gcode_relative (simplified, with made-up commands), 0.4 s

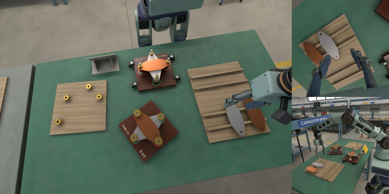R 625 125 136, -1 -1 -100, -29 -96 1, 69. Base. Camera 696 -217 602, -33 3 -94, 17 98 -3

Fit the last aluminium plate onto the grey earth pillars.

G91 G1 X30.0 Y37.2 Z-57.3 A-0.5 B0.0 C13.3 S69.5
